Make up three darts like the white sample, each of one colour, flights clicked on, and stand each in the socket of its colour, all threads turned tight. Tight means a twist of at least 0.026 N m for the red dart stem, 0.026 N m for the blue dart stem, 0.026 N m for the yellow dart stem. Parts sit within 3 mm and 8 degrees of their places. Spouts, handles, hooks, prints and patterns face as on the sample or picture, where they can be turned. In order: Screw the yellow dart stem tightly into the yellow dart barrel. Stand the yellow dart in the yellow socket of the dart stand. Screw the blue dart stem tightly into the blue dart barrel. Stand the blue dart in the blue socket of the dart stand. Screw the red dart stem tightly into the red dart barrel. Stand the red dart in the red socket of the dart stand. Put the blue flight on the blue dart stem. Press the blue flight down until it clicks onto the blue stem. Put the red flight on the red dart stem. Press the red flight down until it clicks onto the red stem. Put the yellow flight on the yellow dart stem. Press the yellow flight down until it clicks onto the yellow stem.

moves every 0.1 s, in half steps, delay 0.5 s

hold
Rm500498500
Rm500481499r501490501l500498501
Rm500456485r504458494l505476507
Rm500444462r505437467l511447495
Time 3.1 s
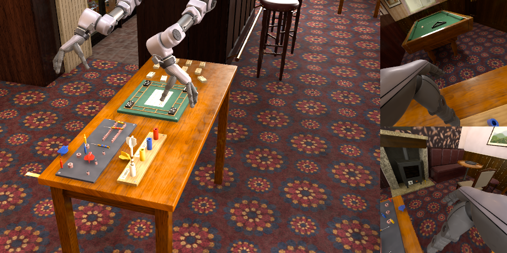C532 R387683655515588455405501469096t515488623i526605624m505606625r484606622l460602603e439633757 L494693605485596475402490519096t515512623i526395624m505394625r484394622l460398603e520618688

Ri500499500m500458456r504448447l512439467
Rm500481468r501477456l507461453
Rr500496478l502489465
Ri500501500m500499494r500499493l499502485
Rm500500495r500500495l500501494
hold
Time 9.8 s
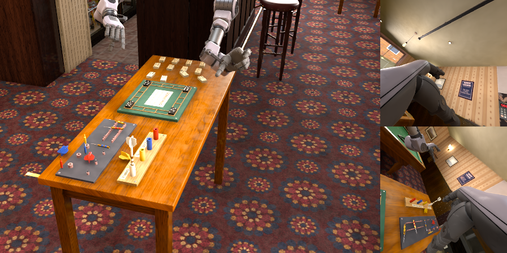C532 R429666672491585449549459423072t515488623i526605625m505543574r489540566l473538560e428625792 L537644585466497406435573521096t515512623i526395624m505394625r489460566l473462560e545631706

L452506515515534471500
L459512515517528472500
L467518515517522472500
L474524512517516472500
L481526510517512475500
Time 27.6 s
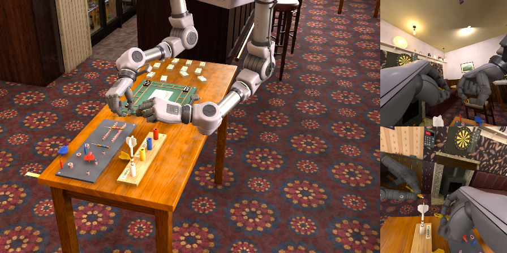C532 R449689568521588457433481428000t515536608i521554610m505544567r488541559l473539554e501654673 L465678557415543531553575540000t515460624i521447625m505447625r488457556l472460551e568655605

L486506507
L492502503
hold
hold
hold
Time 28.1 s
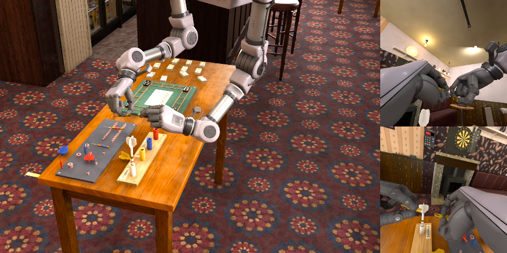C532 R449689568521588457434480428000t515536608i521554610m505544567r488541559l473539554e501654673 L466683563407520532534581548000t515460624i521447625m505447625r488457556l472460551e560655608

Rt501504498
R500500500499498498500
Ri499496497
hold
hold
L498502501496500508500
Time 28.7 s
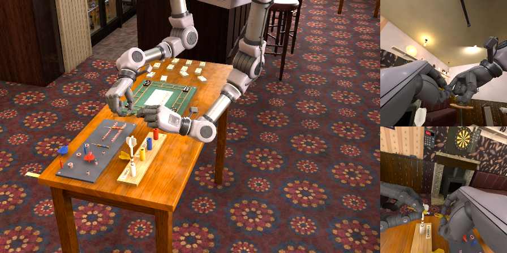C532 R449689568521588457434480428000t515536608i521554610m505544567r488541559l473539554e501654673 L464684564408520532534581547000t515460624i521447625m505447625r488457556l472460551e559654608

L495504503490498514500
R499498498 L491504504491498511500
L492504505494500506500
L495502503
L494500502
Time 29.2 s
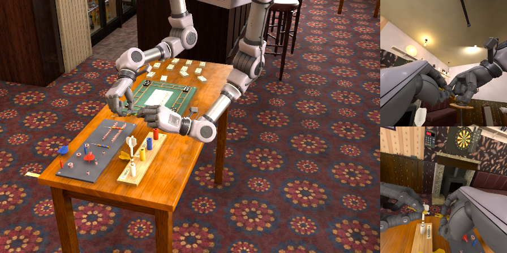C532 R449689568522588457434481427000t515536608i521554609m505544567r488541559l473539554e500654673 L464684564407520532534582547000t515460624i521447625m505447625r488457556l472460551e559654608

hold
R500500500
hold
hold
L498500501498498497500
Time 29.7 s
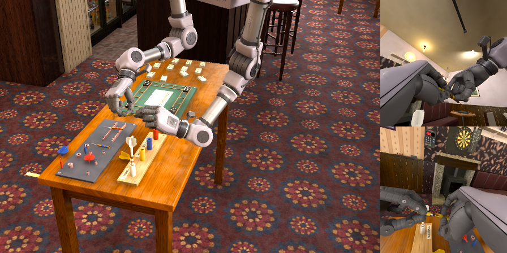C532 R449689568522588457434481427000t515536608i521554609m505544567r488541559l473539554e500654673 L462684565406515531527586543000t515460624i521447625m505447625r488457556l472460551e555655606

L497500502497498495500
L495500503498498497500
L494500502
L494500502
hold
L498500501
hold
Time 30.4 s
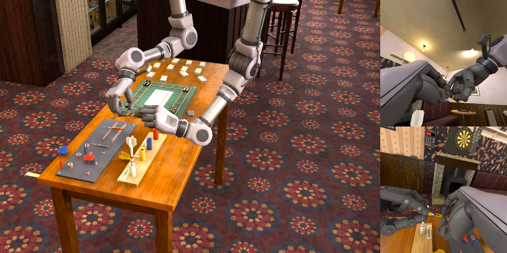C532 R449689568522588457434481427000t515536608i521554609m505544567r488541559l473539554e500654673 L461684565406517530529586542000t515460624i521447625m505447625r488457556l472460551e555655607

hold
L499502498477506508500
L497502499452514517500
L498502497429522527500
L498504497415528534500
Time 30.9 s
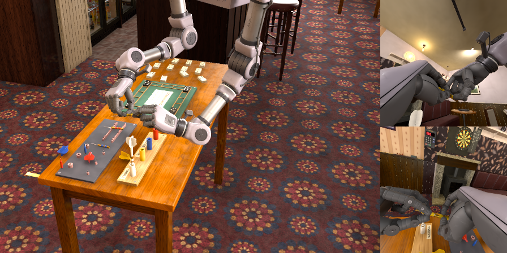C532 R449689568522588457434481427000t515536608i521554609m505544567r488541559l473539554e500654673 L460684566406518529529586542000t515460624i521447625m505447625r488457556l472460551e554654607

Rt502505498 L499504496407530537500
Rt502506498i499495497m500500499r500501499l500500499 L498500494407530537500
L499500496409530536500
Rt502507498i499494497m500501498r500501498l500501498 L499502496406530535500
Rm500501498r500501498l500501498 L498502497404530537500
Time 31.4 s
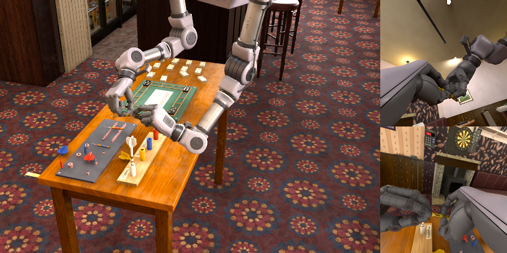C532 R449689568522588457434481427000t515536608i521554609m505544567r488541559l473539554e500654673 L460685566407516533518598502000t515460624i521447625m505447625r488457556l472460551e550655596

Rm500501498 L498500497406530535500
Rt503507497i500493496m500500498 L498498497406530535500
Rt503506497r500500499l500500499 L498498497406530535500
L498498497409530536500
L498498497407530537500
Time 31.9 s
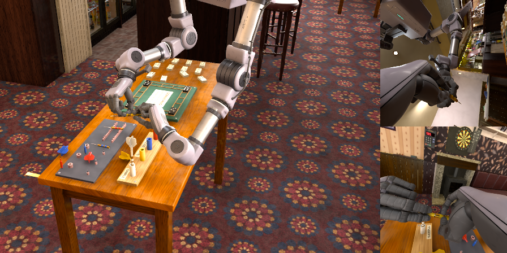C532 R449689568522588457434481427000t515537608i521554610m505544565r488542558l472540553e500654673 L460686565411518543478564427000t515460624i521447625m505447625r488457556l472460551e540650573

L499498498410528535500
L498496501409528536500
L498496501410528535500
Rt502507496 L498496501407528537500
Rt502506497 L498496501407528537500
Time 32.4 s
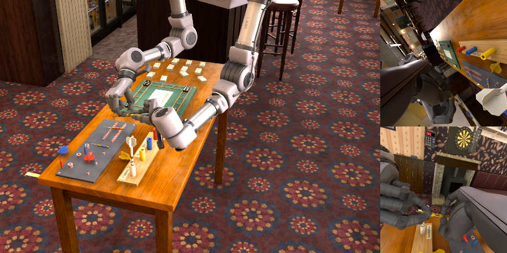C532 R449689568522588457434481427000t515537608i521554610m505545563r488543556l472540551e500654673 L459685564415527546449485415000t515460624i521447625m505447625r488457556l472460551e544651572

Rt502507497 L499496503410526535500
L499496503423522529500
Rt502506497 L499498503439518523500
L499500503467508512500
L500500500489502505500
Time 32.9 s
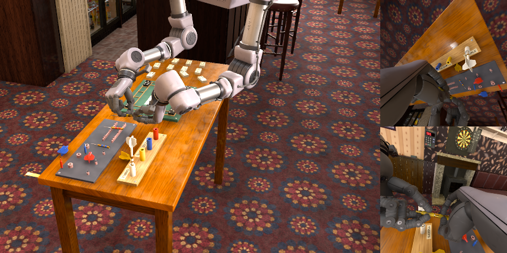C532 R449689568522588457434481427000t515537608i521554610m505545563r488543556l472540551e500654673 L459685564416536540455412484000t515460624i521447625m505447625r488457556l472460551e551655586

Lt499494498i500501500m500505498
hold
hold
Li500503499m500506497
L498500501
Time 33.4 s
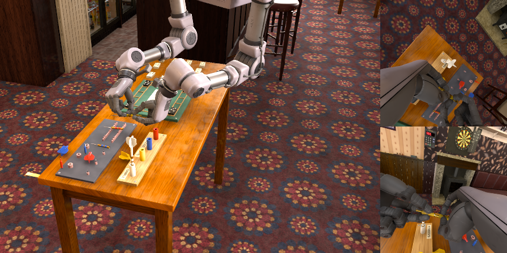C532 R449689568522588457434481427000t515537608i521554610m505545563r488543556l472540551e500654673 L459684564414539533475411538000t515460624i521447625m505447625r488457556l472460551e558655607

L497502502
hold
Rt502507497 L498500501t500492498
Rt503509496i499492495 Lt500491497i500503499m500507497
Rt503510495i499490494 Lt500490496i500504498m500507496
Rt503512493i499488492 L500500500t500495498i500502499m500504498
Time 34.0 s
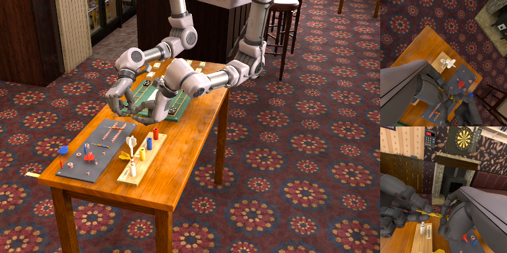C532 R449689568522588457434481427000t515537608i521554610m505545563r488543556l472540551e500654673 L459684564414538533475411538000t515460624i521447625m505447625r488457556l472460551e559655607

Rt503513492i499487491 L502500499t500501500i500499500m500501500
Rt503512493i499488492 L503500498m500499500
Rt503508496i500492495 L504500499t500501500i500499500m500499500
Rt503506497i500494496 L506498498i500499500m500499500
L506498498t499501500i500498500m500499500
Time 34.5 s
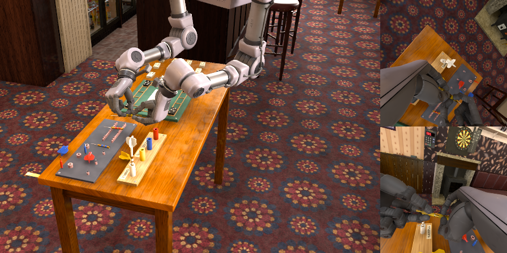C532 R449689568522588457434481427000t515537608i521554610m505545563r488543556l472540551e500654673 L459684564414538533475411538000t515460624i521447625m505447625r488457556l472460551e559655608

Rt502507497i499493496 L507500496t499505500i501494500m500494499
Rt502509496i499492495 L505500497t499508500i501490500m500490499r500502504l500502504
Rt502507497i500494496 L503500498511498495500t500507500i501492500m500492500r500501505l501503506
L501500497528494489500t500504500i500496500m500497500r500501505
L498500494548488483500t500501500r500501506l500501504
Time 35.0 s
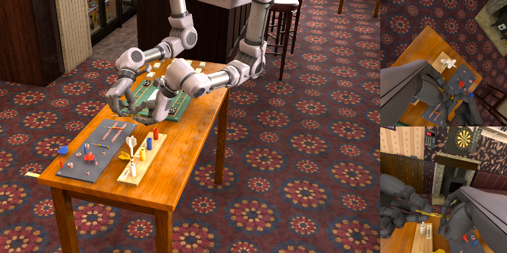C532 R449689568522588457434481427000t516537608i521554610m505545563r488543556l472540551e500654673 L460684564414538533475411538002t516462624i521446625m505445626r488457556l472460551e559655607

L497502495565484474500m500501500
L498504497577482468500l500500502
L498504497580480469500r500500502
L501504497582478468500
L501506497582480468500
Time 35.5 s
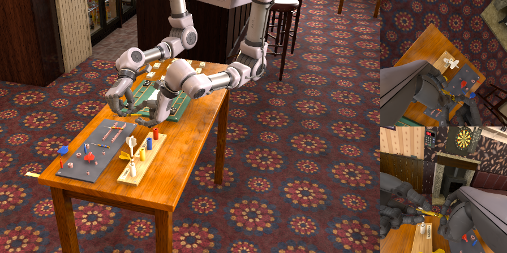C532 R449689568522588457434481427000t516537608i521554610m505545563r488543556l472540551e500654673 L461684564415538535471409529019t515470624i522436625m505436625r488459561l473462557e559655603

L499506498582480468500
L500506500583478467500
L501506502581478466500
L502506503582476465500
L501504504586476463500
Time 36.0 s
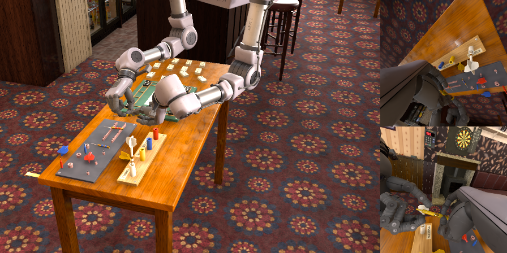C532 R449689568522588457434481427000t516537608i521554610m505545563r488543556l472540551e500654673 L460685563417533545448424461018t515470624i522436625m505437625r489460566l473463559e550654581

L502504506584476464500
L502504506586476463500
L502504506587476462500
L499502506585476461500
L500502507586476460500
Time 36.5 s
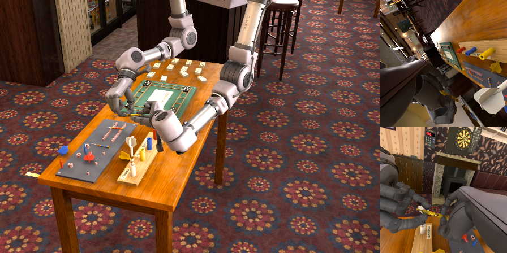C532 R449689568522588457434481427000t516537608i521554610m505545563r488543556l472540551e500654673 L460686563416523549448493415018t515470624i522436625m505437625r489460566l473463559e542649569

L502500506587478462500
L500500507590476462500
L499500506588476463500
L500498507590476462500
L501496504581478466500
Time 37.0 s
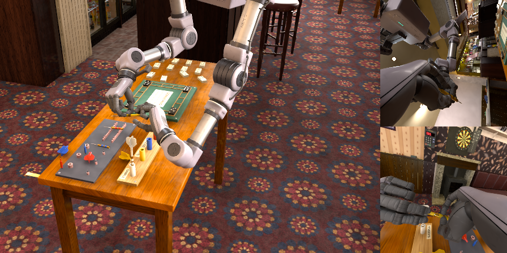C532 R449689568522588457434481427000t516537608i521554610m505545563r488543556l472540551e500654673 L460686564412515546474566430018t515470624i522436625m505437625r489460566l473463559e537648569

L499496503570482471500
L498496501544488480500
L500496500519492492500
hold
L500500500
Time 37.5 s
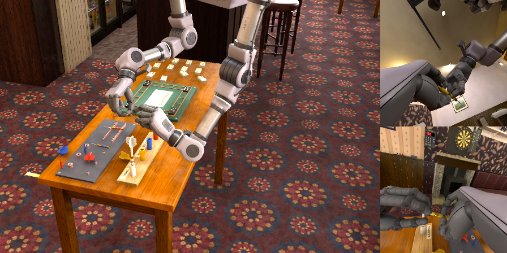C532 R449689568522588457434481427000t516537608i521554610m505545563r488543556l472540551e500654673 L460686565409513538518598510018t515470624i522436625m505437625r489460566l473463559e546654590

hold
L500498500498502497500t500497500i500502500m500503500
L502492499496504491500t500496500i500504500m500504500
L502492496496502491500t500496500m500505500
L499496498t500496500i500504500m500505500
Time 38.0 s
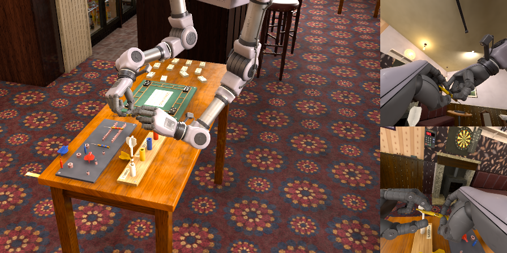C532 R449689568522588457434481427000t516537608i521554610m505545563r488543556l472540551e500654673 L460685565407513534529584545018t515470624i522436625m505437625r489460566l473463559e552655604

L497500502t500496500i500504500m500505500
Li500504500m500505500
Lt500496500i500504500m500505500
Lt500496500i500505500m500499500
Lt500501500i500505500
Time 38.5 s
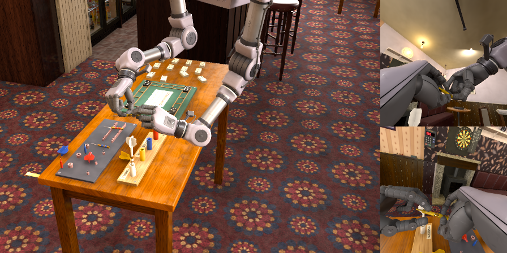C532 R449689568522588457434481427000t516537608i521554610m505545563r488543556l472540551e500654673 L460685565408518535533584543011t515466624i522439625m505441625r489460566l473463559e554655605

Lt500499500i500501500m500502499
L500502500489504505500t500495498i500501499m500507498r500500499l500500499
L500502500467510515500t501491497i500502498r500500497l500500497
L499502496442518524500t500495498i500500499m500504498
L499502496423524532500t500495499i500501500r500500497
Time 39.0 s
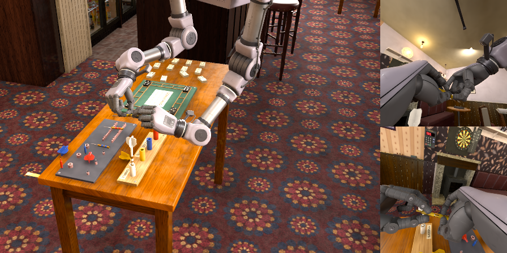C532 R449689568522588457434481427000t516537608i521554610m505545563r488543556l472540551e500654673 L460685565408519535533584543003t515463624i521444625m505446626r489460566l473463559e554655605

L499502496414526537500t500494498m500504498r500500497l500500498
L499500496411528539500t500493498i500503499m500505498l500500498
L498500497408528539500t500492498m500506498r500500497l500500498
L499500496405530538500t500491497i500504498r500500497l500499498
L499500496409530536500t500490497m500507497l500499498
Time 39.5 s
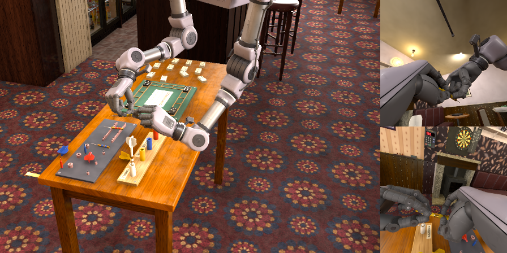C532 R449689568522588457434481427000t516537608i521554610m505545563r488543556l472540551e500654673 L460685566409518537527594520000t516461624i521447624m505447625r489460564l473463557e551655596

L498500497408530539500r500499497l500499498
L498498497410528538500l500499498
L499498498409528536500t499491496
L499498498409528536500r500499499l500499499
L499498498409528536500
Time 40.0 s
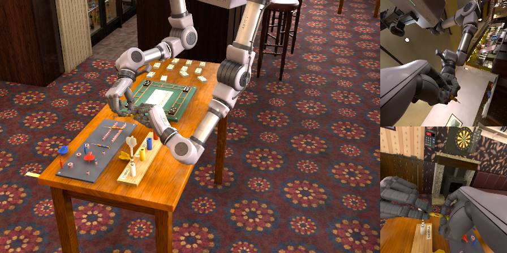C532 R449689568522588457434480427000t516537608i521554610m505545563r488543556l472540551e500654673 L460685565412520543488579440000t516460624i521447624m505447626r489460560l473462554e541650574

L499496498410528538500
L498496501412530537500
L498496501409530536500
L498496501412528537500
L500496500410528538500
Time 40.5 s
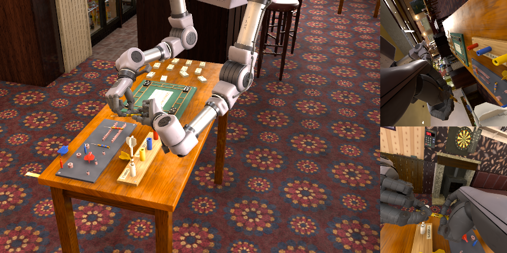C532 R449689568522588457434481427000t516537608i521554610m505545563r488543556l472540551e500654673 L460685564415528545453499412000t516460624i521448624m505447626r488458557l472461551e543650571

L499496503412528537500
L499496503410528538500
L501496504408528539500
L501498504408526539500
L501498504408526539500
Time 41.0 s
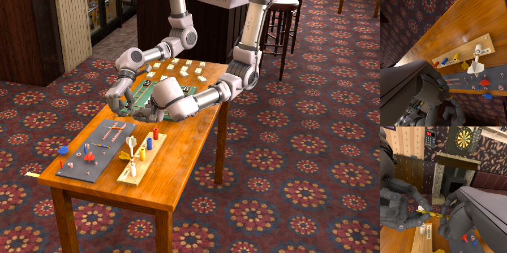C532 R449689568522588457434481427000t516537608i521554610m505545563r488543556l472540551e500654673 L459685564416535541449422463000t516460624i521448624m505447626r488458556l472460551e550654584

L503498505418524535500
L503500505430520529500
L501502502454512521500t499491497i500502499m500508496r500499499
Rt501507497 L500502500479504512500
hold
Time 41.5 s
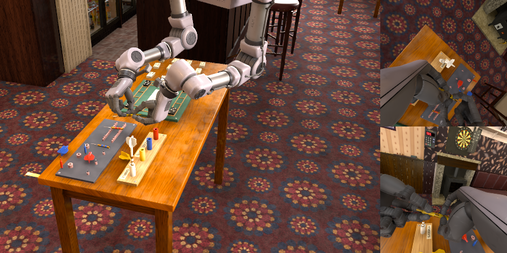C532 R449689568522588457434481427000t516537608i521554610m505545563r488543556l472540551e500654673 L459684564413536534478411539000t516460624i521448624m505447626r488458556l472460551e561654610

Lt498493498i500502500m500507496l500499499
Lt498494498i500501500m500506497l500499500
Lt499497499m500503499
L503500498t500499499i500500499m500500501l500501501
L506498498t501500500i500499500m500499500l500501500
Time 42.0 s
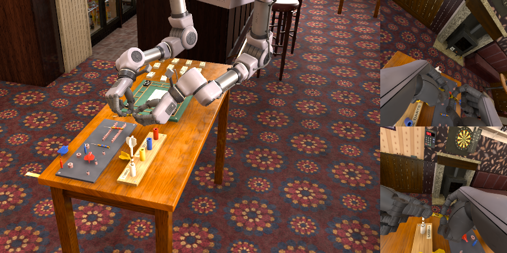C532 R449689568522588457434481427000t516537608i521554610m505545563r488543556l472540551e500654673 L459684565410533529508449585000t516460624i521448624m505447626r488457555l472460551e569651623

L506498498
Rt502508496i500492496 L506498498t500501500i500499500m500499499
Rt502509495i499491495 L505498497i500499499
Rt502511494i499490494 L507498496t499505500i501494500m500495499r500500501l500500501
Rt502507496i500494496 L506498498t499507500i501491501m500491499r500502505l500501504
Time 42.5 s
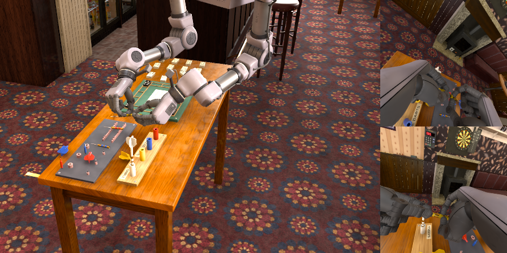C532 R449689568522588457434481427000t515537608i521554610m505545563r488543556l472540551e500654673 L460684565410533528508449585000t515461624i521448624m505446626r488457555l472460551e569651623

L503498501513496494500m500492500r500501505
L499500498534490487500t500503500m500496500r500501505l500501505
L497500495557482477500t500501500r500501505l500501504
L497500495576476469500r500501505l500501504
L498500497588472463500r500501504
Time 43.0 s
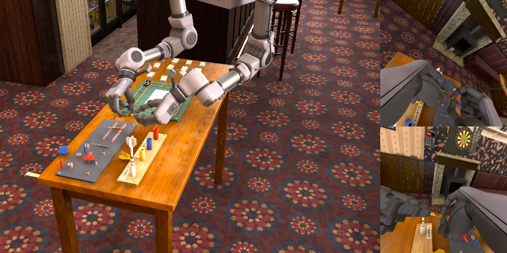C532 R449689568522588457434481427000t515537608i521554610m505545563r488543556l472540551e500654673 L461683564410533528508449585005t516464624i521445624m505444626r488457555l472460551e570651622

L498502497593472460500
L497502495592472461500
L498502497592472461500
L499504498593474463500
L499504498591474464500
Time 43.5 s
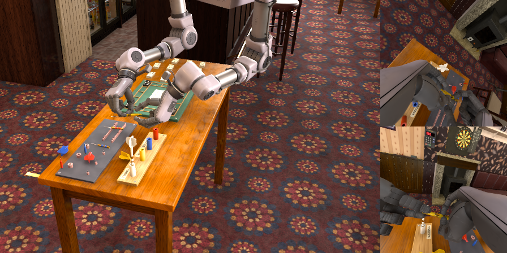C532 R449689568522588457434481427000t515537608i521554610m505545563r488543556l472540551e500654673 L461683564411534530489420559018t515469624i522437625m505437625r489459564l473462558e566653614

L499504498591472464500
L500504500593472463500
L500504500593472463500
L501504502593472463500
L501504502590472465500
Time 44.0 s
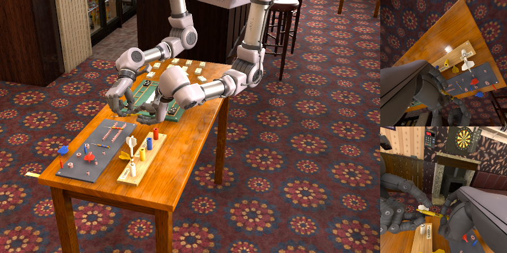C532 R449689568522588457434481427000t515537608i521554610m505545563r488543556l472540551e500654673 L461684564415536537453416474018t515469624i522437625m505437625r489460566l473462559e553655587

L502504503590470465500
L501504504591470464500
L499504506591470464500
L499502506590470465500
L500500507588470463500
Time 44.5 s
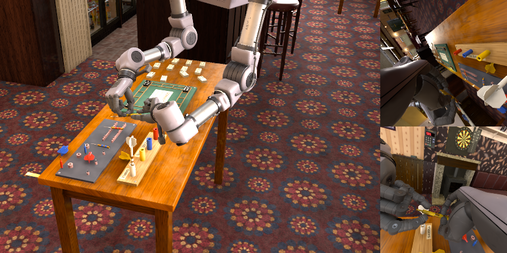C532 R449689568522588457434481427000t515537608i521554610m505545563r488543556l472540551e500654673 L461685564416530544450486415018t515469624i522437625m505437625r489460566l473462559e545651572

L500502507590470462500
L500500507591470464500
L499498506590470465500
L499498506591468464500
L501498504583470467500
